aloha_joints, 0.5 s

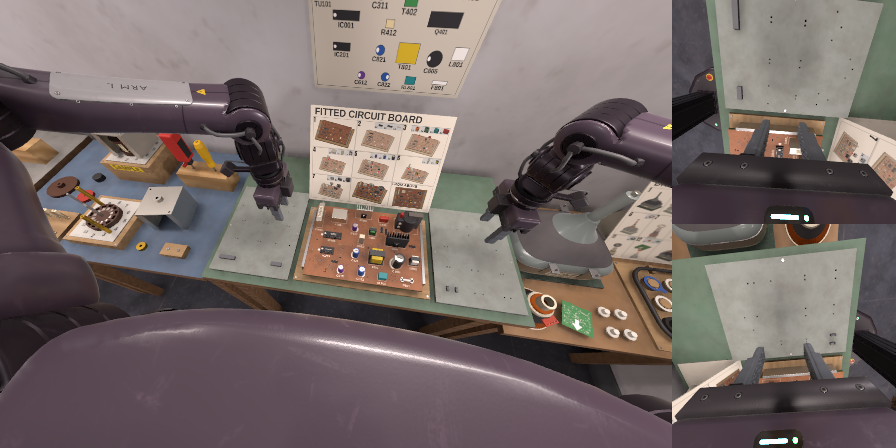R joints 114 60 -124 103 -75 9 41, 464 -330 145, 0 0 -100, -100 0 0, 55. L joints 112 46 -121 112 -71 8 63, 445 208 141, 0 0 -100, 100 1 0, 40. Torso joints 752. Base. Camera 123 10 636, 51 8 -85, 15 -99 0
[1.951, 0.806, -2.104, 1.952, -1.236, 0.147, 1.106, 0.36, 1.993, 1.052, -2.156, 1.803, -1.315, 0.150, 0.713, 0.50, 0.752, 0.000, 0.000, 0.000]

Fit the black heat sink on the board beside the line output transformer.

[2.009, 0.962, -2.168, 1.940, -1.267, 0.143, 0.933, 0.36, 1.991, 1.051, -2.157, 1.801, -1.315, 0.149, 0.713, 0.50, 0.753, 0.000, 0.000, 0.000]
